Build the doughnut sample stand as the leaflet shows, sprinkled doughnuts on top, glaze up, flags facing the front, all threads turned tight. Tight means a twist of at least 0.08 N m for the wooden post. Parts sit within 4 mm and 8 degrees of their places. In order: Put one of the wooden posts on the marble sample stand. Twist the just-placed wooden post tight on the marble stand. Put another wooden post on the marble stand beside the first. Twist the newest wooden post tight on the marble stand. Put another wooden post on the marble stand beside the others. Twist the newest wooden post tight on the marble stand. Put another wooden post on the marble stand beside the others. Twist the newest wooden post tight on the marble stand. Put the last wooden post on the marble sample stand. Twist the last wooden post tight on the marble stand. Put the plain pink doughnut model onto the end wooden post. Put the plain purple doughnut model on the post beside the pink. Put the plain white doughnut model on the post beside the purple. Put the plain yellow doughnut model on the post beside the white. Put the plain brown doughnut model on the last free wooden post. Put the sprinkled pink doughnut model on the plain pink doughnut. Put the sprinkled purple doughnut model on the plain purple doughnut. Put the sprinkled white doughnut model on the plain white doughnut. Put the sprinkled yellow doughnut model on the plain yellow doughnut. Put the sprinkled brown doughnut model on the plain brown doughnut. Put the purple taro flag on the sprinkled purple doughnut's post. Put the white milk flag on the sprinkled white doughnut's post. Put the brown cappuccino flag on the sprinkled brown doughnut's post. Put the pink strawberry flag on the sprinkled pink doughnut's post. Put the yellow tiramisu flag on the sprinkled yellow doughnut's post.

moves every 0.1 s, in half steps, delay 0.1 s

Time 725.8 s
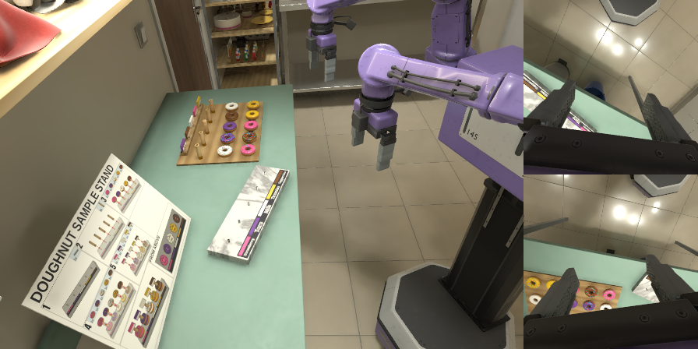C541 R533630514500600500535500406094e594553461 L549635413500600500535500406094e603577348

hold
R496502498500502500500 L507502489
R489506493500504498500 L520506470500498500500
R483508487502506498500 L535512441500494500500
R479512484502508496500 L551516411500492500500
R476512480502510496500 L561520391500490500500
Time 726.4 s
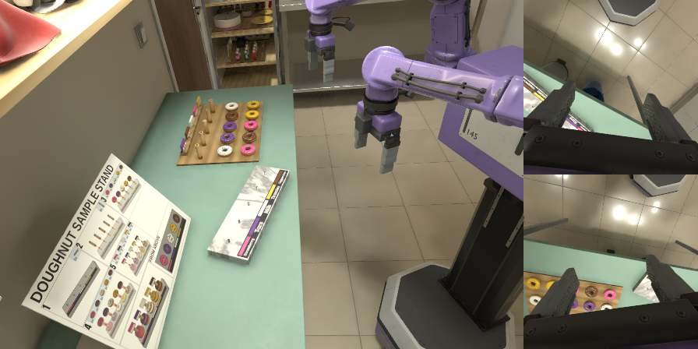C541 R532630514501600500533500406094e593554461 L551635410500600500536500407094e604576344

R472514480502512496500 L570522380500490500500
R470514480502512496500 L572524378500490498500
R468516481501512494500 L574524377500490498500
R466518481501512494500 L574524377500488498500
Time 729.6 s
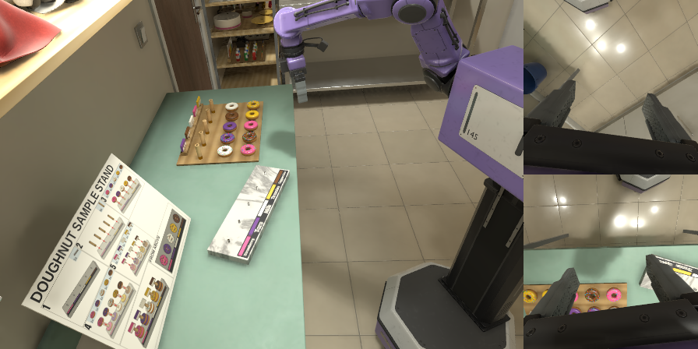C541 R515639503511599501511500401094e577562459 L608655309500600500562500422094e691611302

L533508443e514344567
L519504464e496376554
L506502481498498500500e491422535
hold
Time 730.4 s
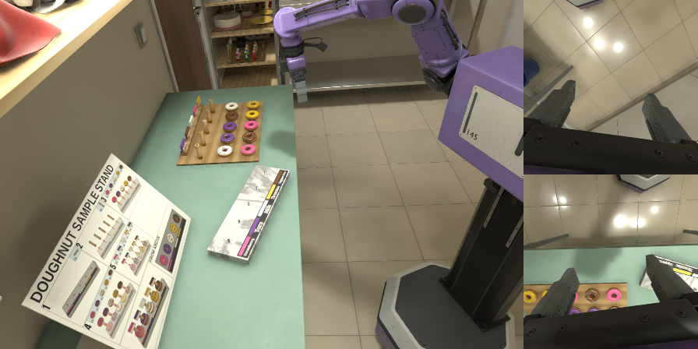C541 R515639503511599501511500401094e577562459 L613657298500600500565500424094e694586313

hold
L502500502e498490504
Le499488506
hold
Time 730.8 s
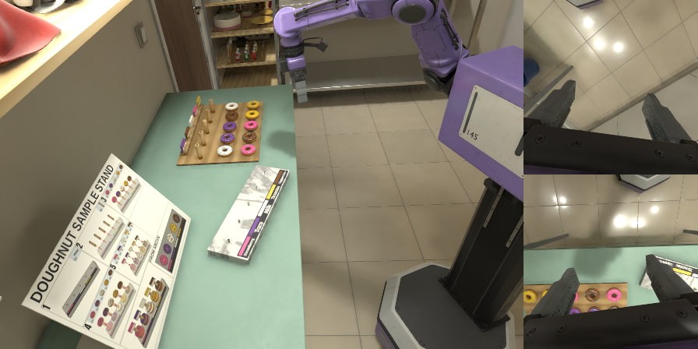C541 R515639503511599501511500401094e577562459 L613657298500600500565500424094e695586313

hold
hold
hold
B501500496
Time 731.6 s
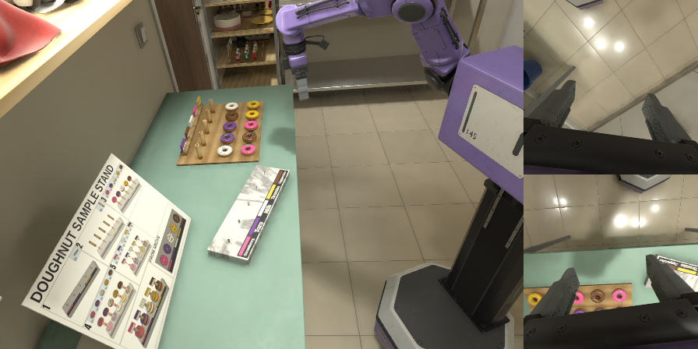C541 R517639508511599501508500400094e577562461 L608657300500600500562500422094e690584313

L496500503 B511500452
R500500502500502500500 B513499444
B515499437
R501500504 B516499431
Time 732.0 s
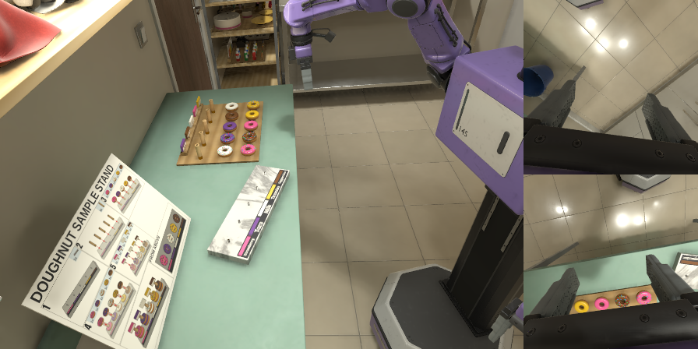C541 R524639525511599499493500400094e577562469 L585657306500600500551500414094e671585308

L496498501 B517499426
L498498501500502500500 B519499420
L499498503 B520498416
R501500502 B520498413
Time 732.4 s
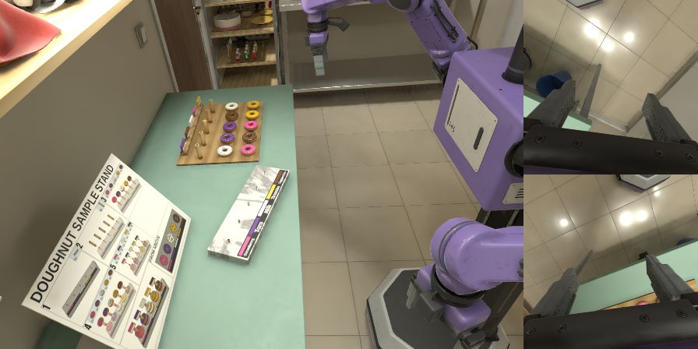C541 R540639548510599497472500404094e580562482 L554657321500600500531500405094e639585305

B520498412
B521498411
B522498411
B521498411
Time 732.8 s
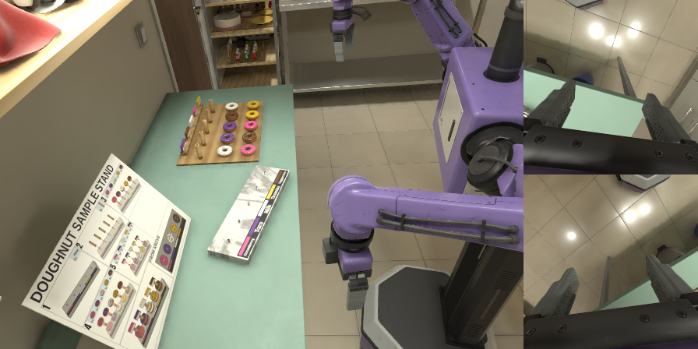C541 R565639571509599494449500414094e587562497 L522657348500600500506500400094e600585310

B520498413
B519498415
B519498420
B518499425
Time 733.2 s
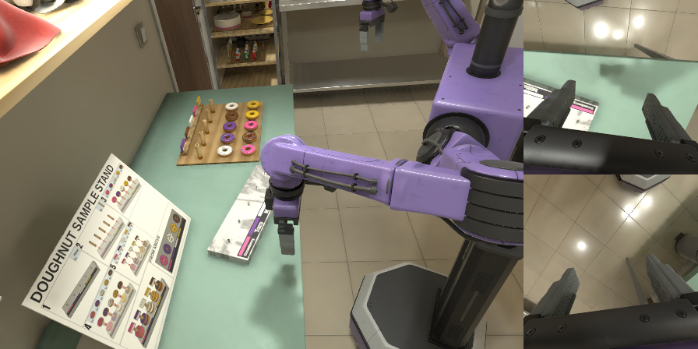C541 R593639586508599492430500428094e597562509 L498657380500600500482500402094e564585325

B517499430
R498500499 B515499436
L501500498 B513499442
B512499450
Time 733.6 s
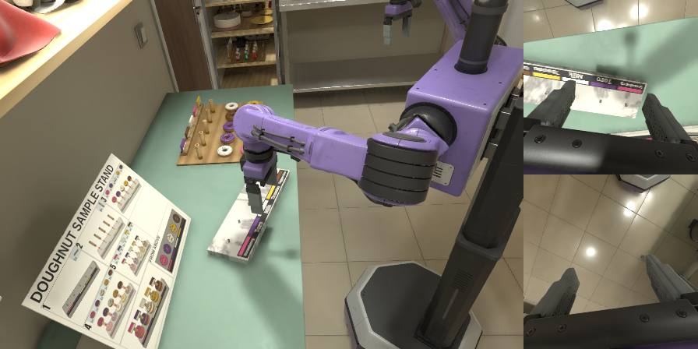C541 R617639593506599491418500443094e607562517 L484657409500600500464500407094e539585343

B510499458
B508499467
R498500499 L499500497 B505499476
L499500496500498500500 B503500485
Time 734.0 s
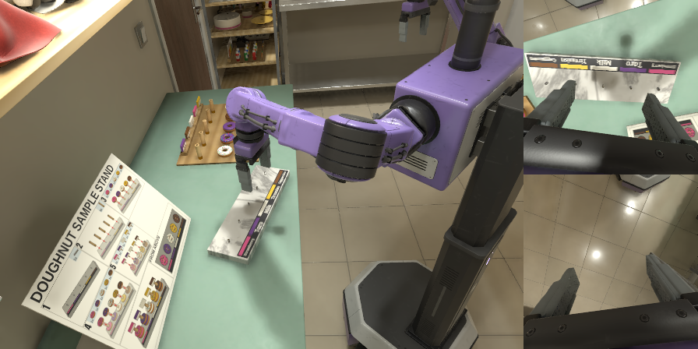C541 R632639596505599490412500452094e614562521 L480657427500600500453500411094e525585357

R496498499 L500500494 B502500494
B502500504
B504500514
R498500499 L500500500 B506500525
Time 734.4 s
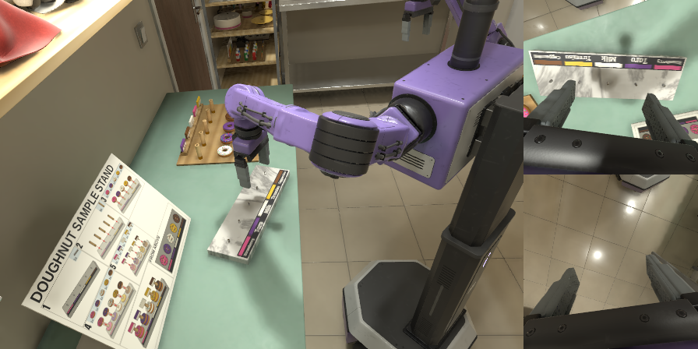C541 R633639596505599490412500453094e615562522 L479657428500600500453500412094e522585360

R496500499500498500500 Le505490504 B509500536
L498500499 B512500546
L499500497 B514500555
R497500501 L499500497 B516501563
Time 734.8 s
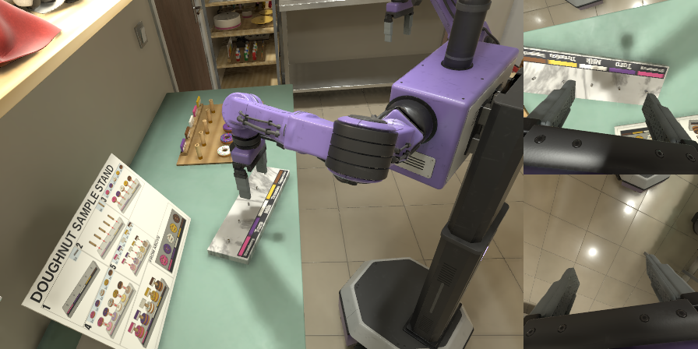C541 R614639599506599491417500444094e606562523 L478657417500600500462500407094e528584354

R497500501 B518501570
B520501576
B522501581
R498500499 L501500498 B523502587
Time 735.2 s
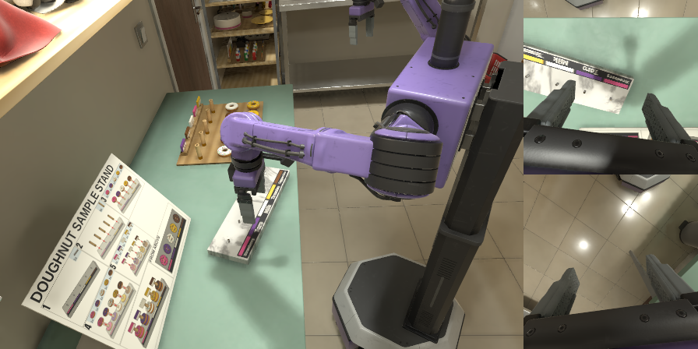C541 R578639601507599492429500429094e586562525 L480657396500600500481500402094e540583345

R498500499 B523502590
B523502592
R500498497 B524502591
L501500499 B524502590
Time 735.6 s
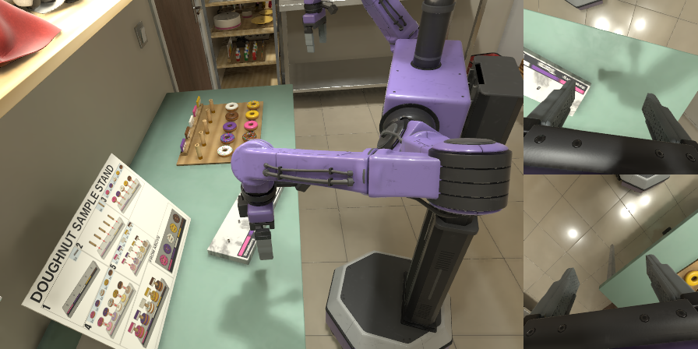C541 R533639593509599494448500414094e560562521 L487657370500600500505500400094e559583335

B523502588
B522502584
B521502579
B519502573
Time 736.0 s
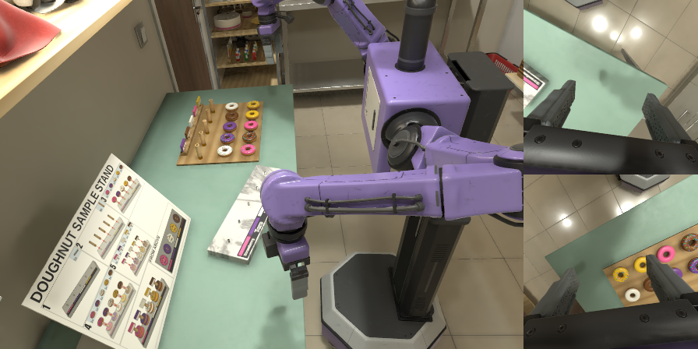C541 R492639575510599497470500405094e535562511 L501657348500600500528500404094e579583331

L500500500 B517501566
R503500501 B515501557
R503500503 B513501548
B511501539
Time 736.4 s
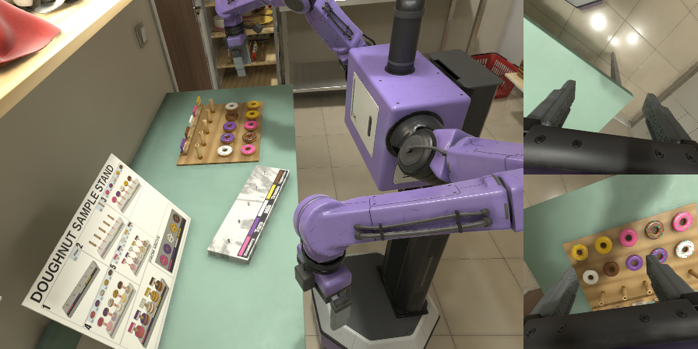C541 R466639555511599499487500401094e518562500 L514657333500600500545500411094e594583330

L501498502 B508501529
R503500503 B505500518
L499498502 B502500508
R503500505
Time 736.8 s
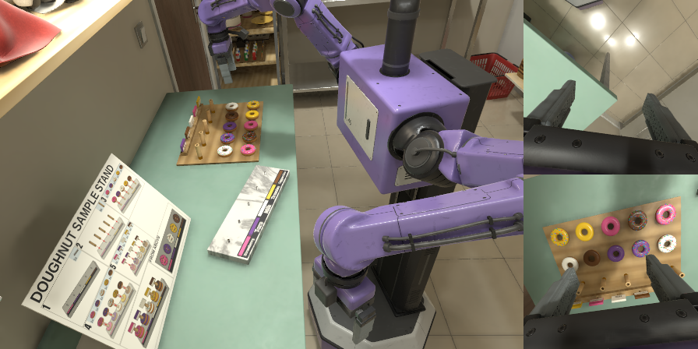C541 R456639546511599499495500400094e511562493 L520657328500600500552500414094e602583331

hold
hold
hold
hold
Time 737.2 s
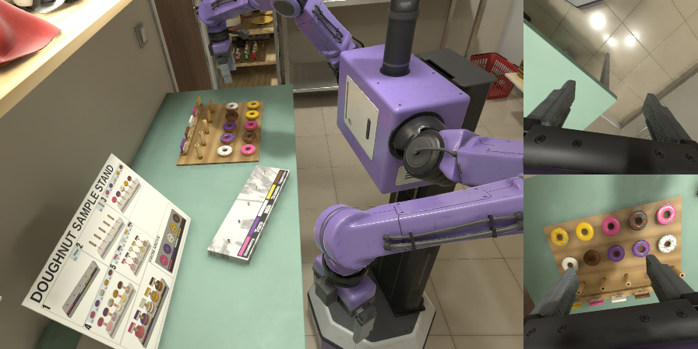C541 R456639547511599499495500400094e510562493 L520657328500600500552500414094e602584331

hold
hold
E501506
E503523
E506543
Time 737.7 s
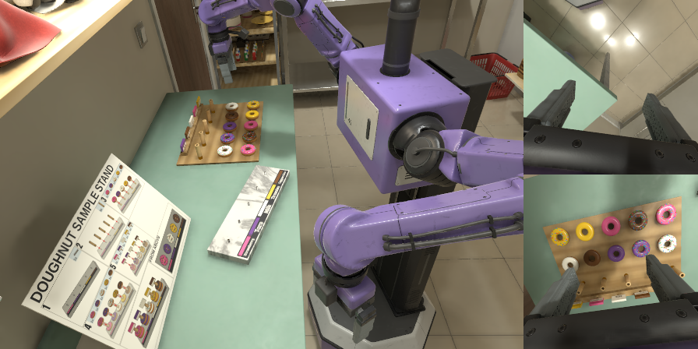C541 R456639547511599499495500400094e510562493 L520657328500600500552500414094e602584331

E507551
E505540
hold
hold
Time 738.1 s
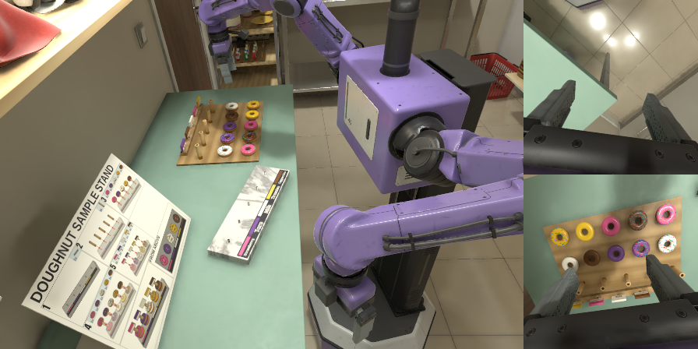C541 R456639547511599499495500400094e510562493 L520657328500600500552500414094e602584331

hold
hold
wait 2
R491508488500478500460
R482520475498452502460
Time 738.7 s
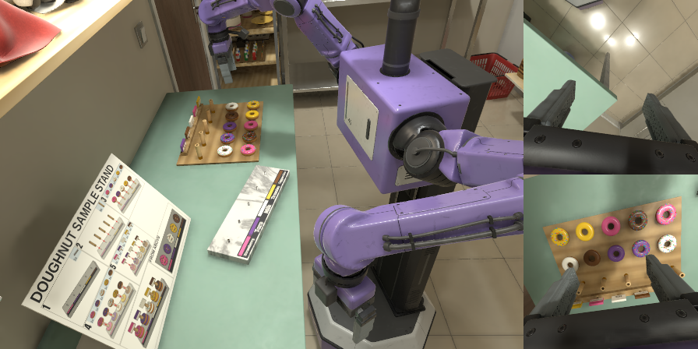C541 R456639547511599499495500400094e510562493 L520657328500600500552500414094e602584331

R467534454498416502460
R455546438497390505478e497506486
R447554428497372505500e495510485
R442558423497362505500e492510490
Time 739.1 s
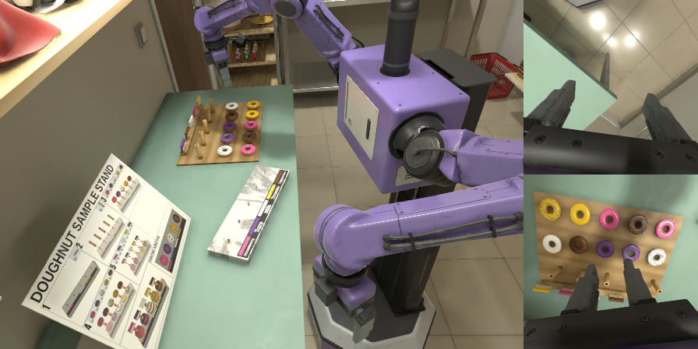C541 R451644540509600503538499408036e510563492 L520657328500600500552500414094e602584331

R442558423497360505500e489508496
R441558421495358505500e487508505
R443558421495358503500e482510512
R443558421494358501500e477514517
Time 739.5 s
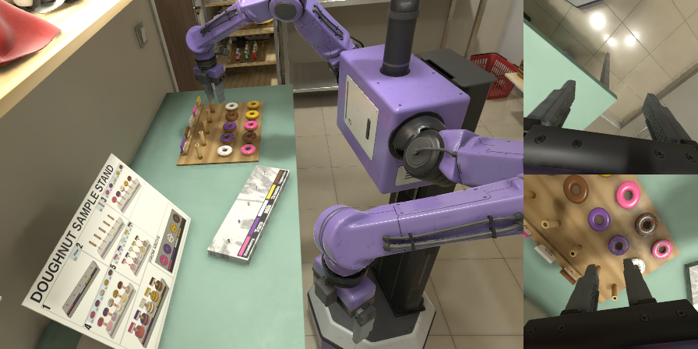C541 R441654528504600505592499460036e509564491 L520657328500600500552500414094e602583331

R445558418494358501500e470518523
R443558419494358499500e465524526
R445558418494358499500e459530528
R445556420493360497500e455538529
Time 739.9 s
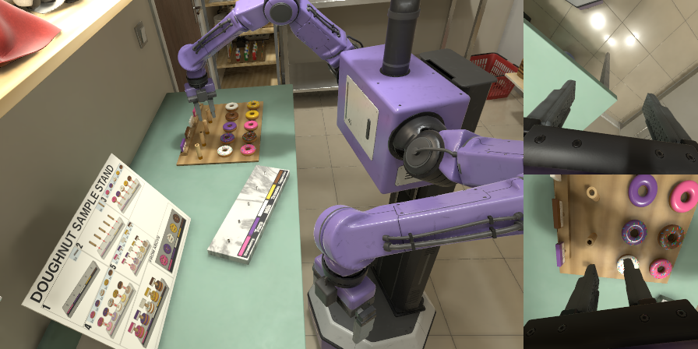C541 R432663515500600504593498536036e504567494 L520657328500600500552500414094e602584331

R451554427494366499500e455540527
R457552438494378499500
R469552454496414501500
R479550472498452500500
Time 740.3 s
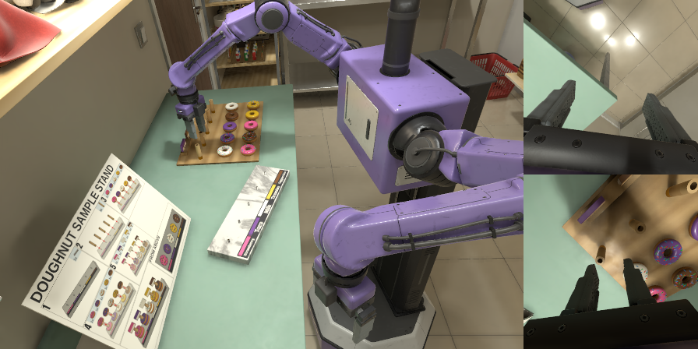C541 R424672504500600500546499589036e497573498 L520657328500600500552500414094e602584331

R489538486
hold
hold
hold
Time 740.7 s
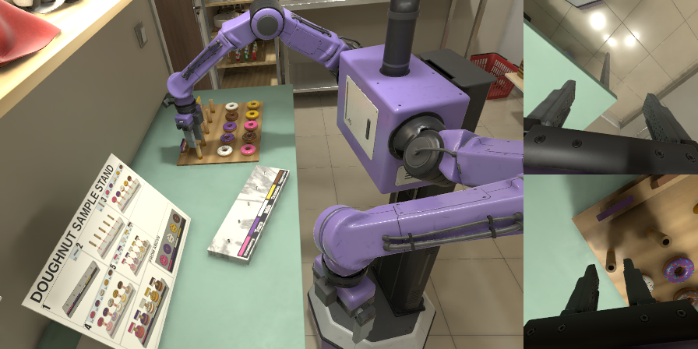C541 R422678501500600500533500594036e494578499 L520657328500600500552500414094e602584331

hold
R500500500500500500500e499498515
Re497496542
R500500500e495496569
Re493502588
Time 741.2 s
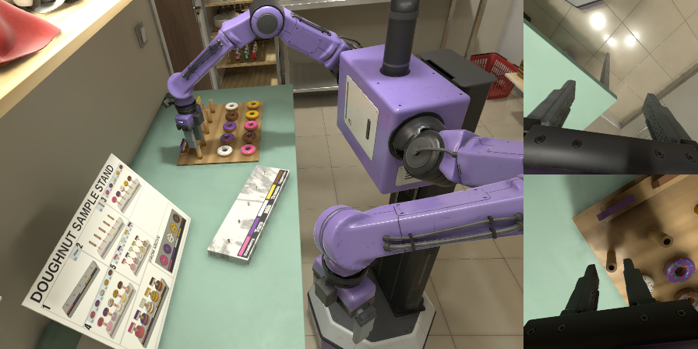C541 R423678501500600500534500594036e493578501 L520657328500600500552500414094e602584331

Re494508594
Re493518596
Re494526594
R500500500e494534594
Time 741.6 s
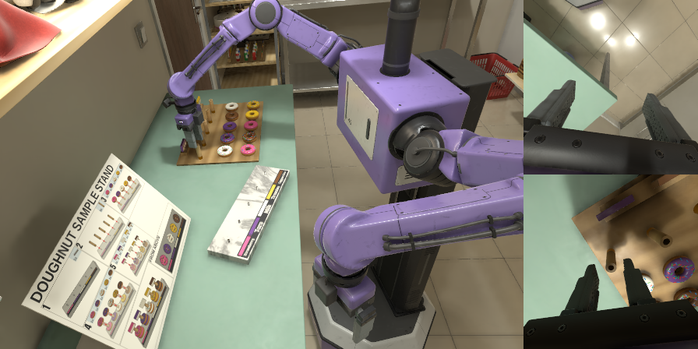C541 R423678501500600500533500594036e492578515 L520657328500600500552500414094e602584331

Re494544590
Re495552587
Re496560581
Re497566577
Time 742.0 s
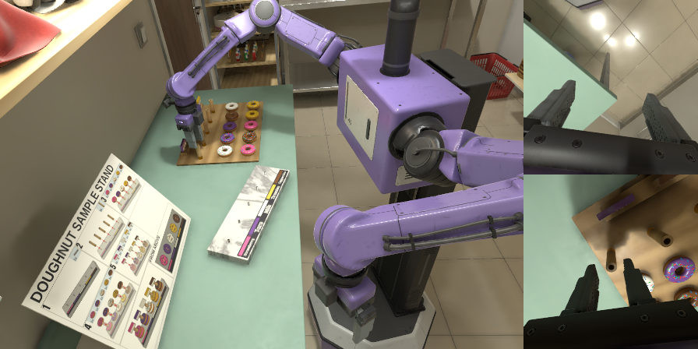C541 R423678501500600500533500594036e492585529 L520657328500600500552500414094e602584331

Re497570568
Re498576562
Re498580554
Re498582544
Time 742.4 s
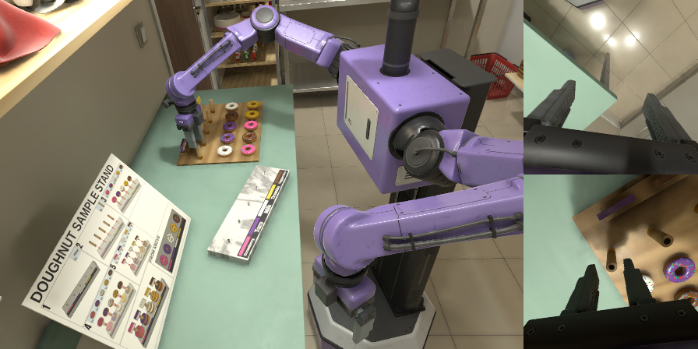C541 R423678501500600500533500594036e491595541 L520657328500600500552500414094e602584331

Re500582537
Re500580529
R500498500e501580522
Re499580515
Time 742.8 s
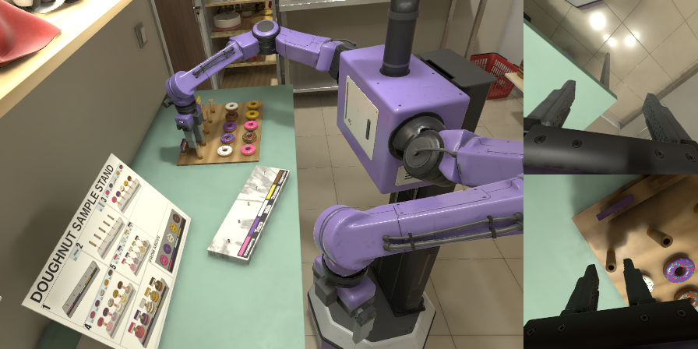C541 R423678501500600500533500594036e491608547 L520657328500600500552500414094e602584331

Re500568510
hold
R498500502
hold
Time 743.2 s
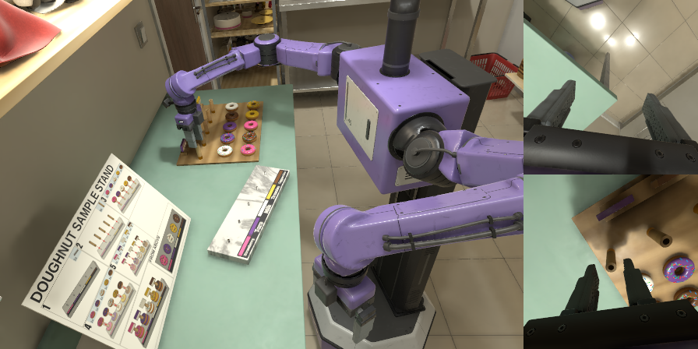C541 R423678501500600500534500594036e491619549 L520657328500600500552500414094e602584331

hold
hold
R502514500
R502528500
R504544499
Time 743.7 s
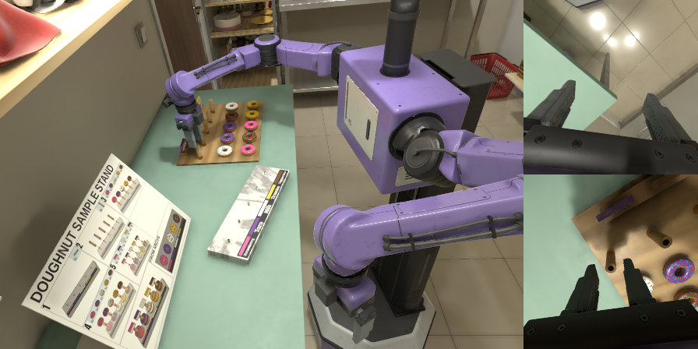C541 R422678501500600500534500594036e491620549 L520657328500600500552500414094e602584331

R502550500
R502548500
R500542500e502522500
R500528500
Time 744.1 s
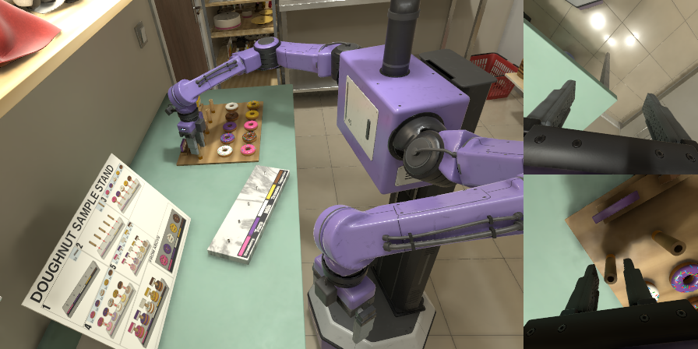C541 R423686501500600500534500594036e491622549 L520657328500600500552500414094e602584331

R500514500
hold
R500500500500500500474
hold
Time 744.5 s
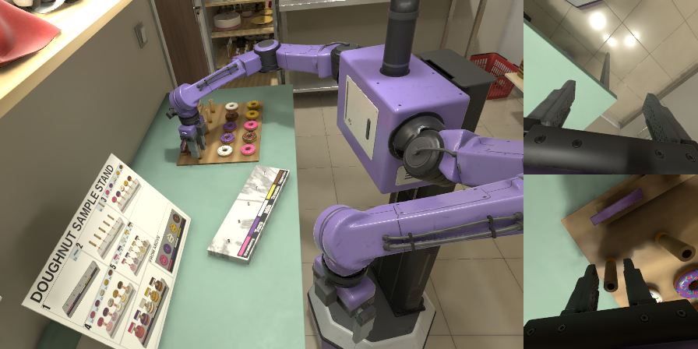C541 R423688501500600500534500594036e491624549 L520657328500600500552500414094e602584331

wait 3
R500500502500500500494
R502500500500500500504
hold
R500500500
hold
hold
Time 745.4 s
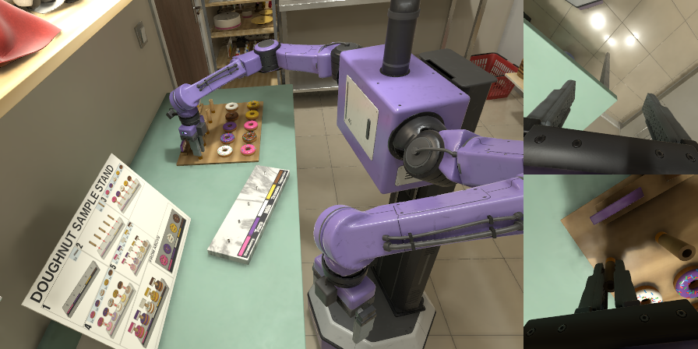C541 R423688501500600500534500594015e491624549 L520657328500600500552500414094e602584331

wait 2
R500478500
R502456498500498500500
R508430480500488502500
R519422455500476500500
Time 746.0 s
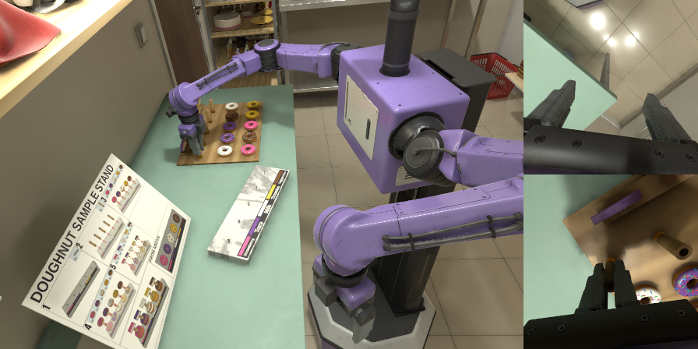C541 R423686501500600500533500594015e491623549 L520657328500600500552500414094e602584331

R529438420500458500500e485480477
R537464391500442500500e475492461
R543486373500432500500e471504445
R544496367500428500500e469510437
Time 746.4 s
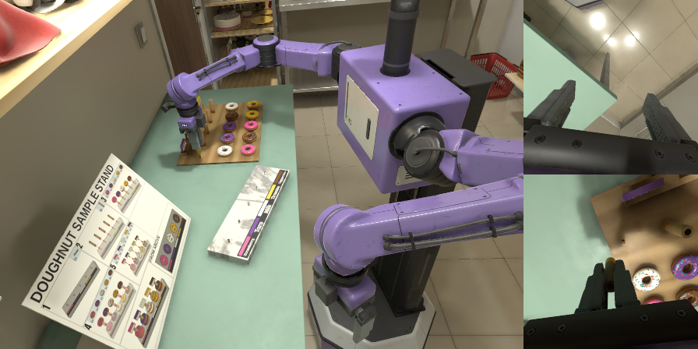C541 R426676491500600500516500599015e490619546 L520657328500600500552500414094e602584331

R545500365500428500500
R546500367500428500500
R547500364498428500500
R547500364498428500500e474510412
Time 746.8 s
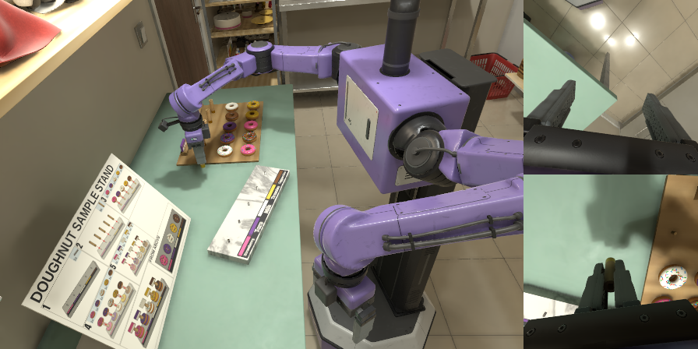C541 R433676470500600501476499597015e484621536 L520657328500600500552500414094e602584331

R547500364500428500500e479514408
R546500367500430500500e481516400
R546500367500428500500e489518398
R546498367498428500500
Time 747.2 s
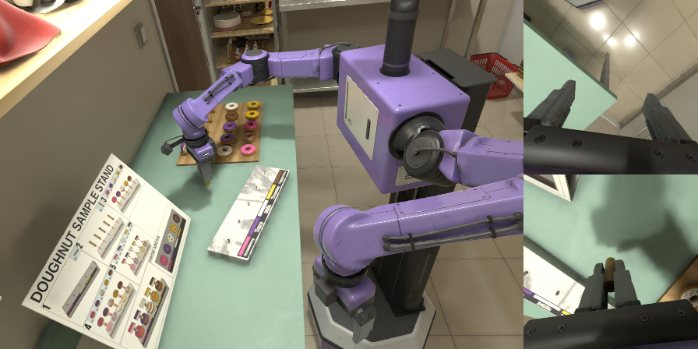C541 R440676449500600501441499580015e481622522 L520657328500600500552500414094e602584331

R547498364498428500500
R548500366498428500500e507510384
R545500365500430500500e518512379
R546500367500430500500e528516377
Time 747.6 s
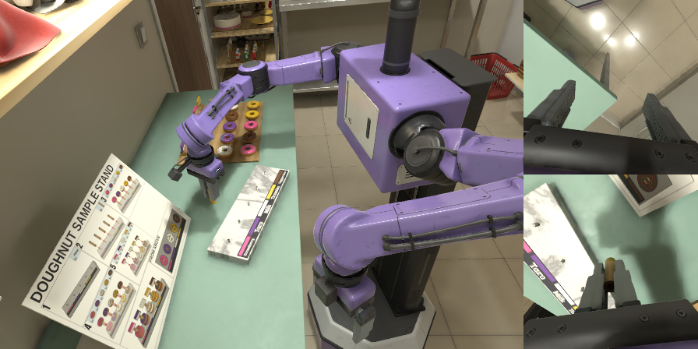C541 R446675427500600500414500551015e480624504 L520657328500600500552500414094e602583331

R542502376498432500500
R537508391498436500500
R528522422498456502500
R516530451498476502500
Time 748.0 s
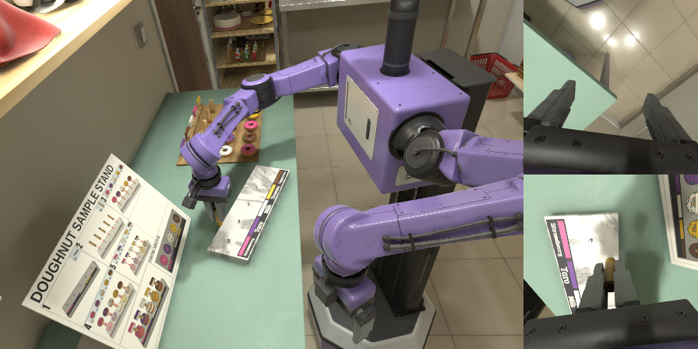C541 R453676407501600500401501516015e484626485 L520657328500600500552500414094e602583331

R507526478
R501516494
hold
hold
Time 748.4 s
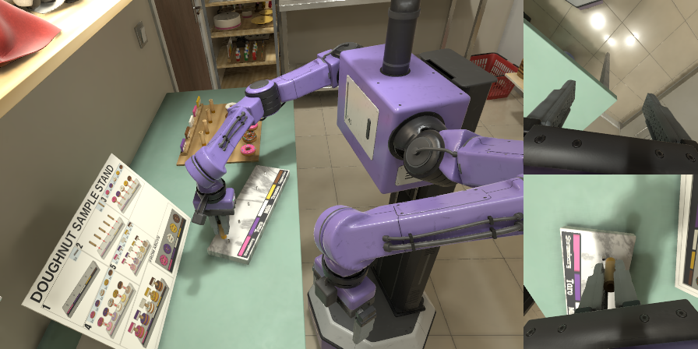C541 R455680401500600500400500505015e487627478 L520657328500600500552500414094e602583331

hold
R510500498
R520500496
R520500496
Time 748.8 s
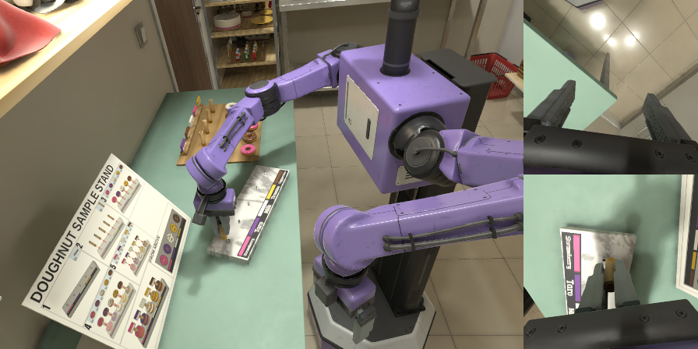C541 R456680400500600500400500505015e487627479 L520657328500600500552500414094e602583331

hold
hold
hold
hold
R502506500500492500500
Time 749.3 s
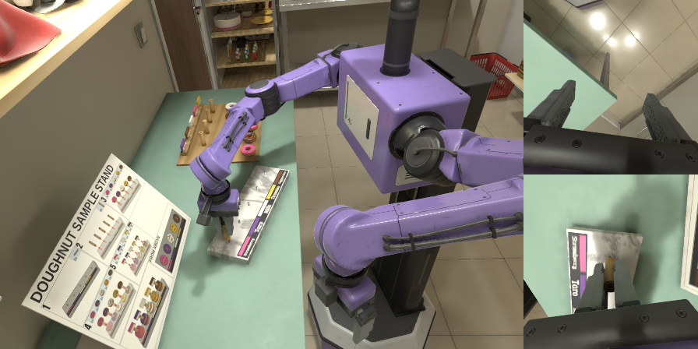C541 R458680400500600500400500505015e486627479 L520657328500600500552500414094e602583331

R502512500500488500500
R502518500500488500500
R500518500500492500500
R500518500
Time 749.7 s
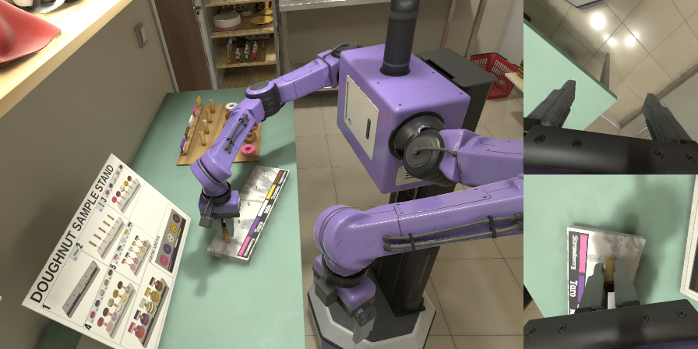C541 R458682400500600500400500500015e487628479 L520657328500600500552500414094e602583331

R500516500e502514502
Re502514500
R500506500
hold
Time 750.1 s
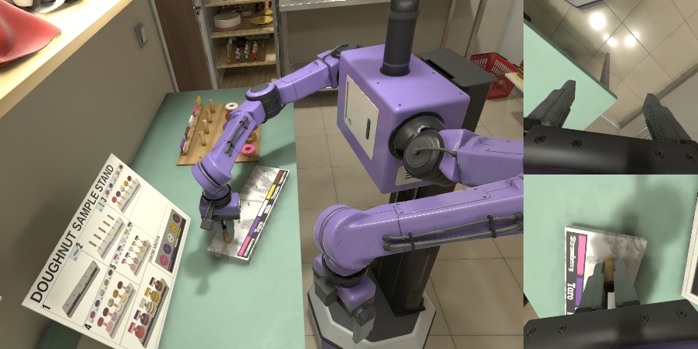C541 R458684400500600500400500499015e487630479 L520657328500600500552500414094e602584331

hold
hold
R500506500500546500500
R500506500500592500500
R500506500500630500500e497482505
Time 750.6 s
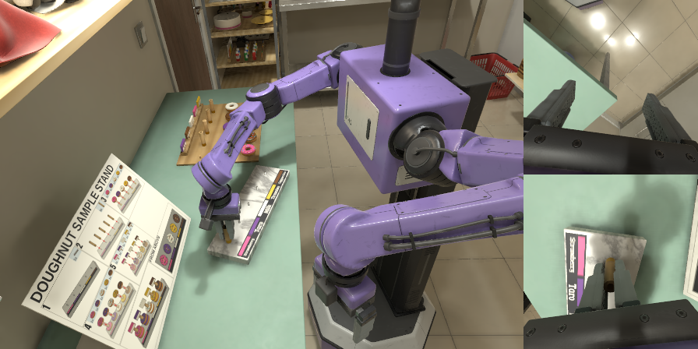C541 R458684400500600500400500508015e487630479 L520657328500600500552500414094e602584331

R500506500500646500500
R500506500500650500500e498484500
R500506500500652500500
R500504500500652500500e500482498
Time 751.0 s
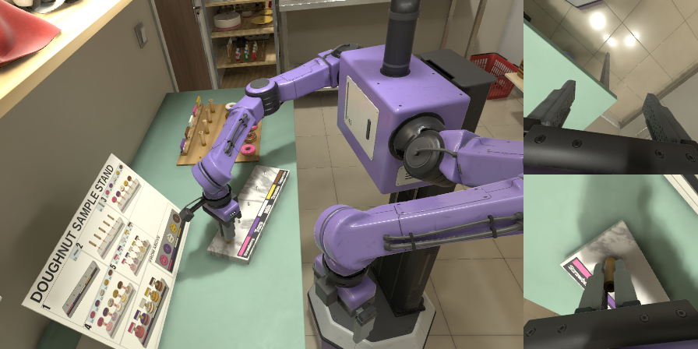C541 R458684400500600500434500576015e486626479 L520657328500600500552500414094e602584331

R500504500500652500500
R500504500500652500500
R500504500500652500500e500478500
R500504500500652500500
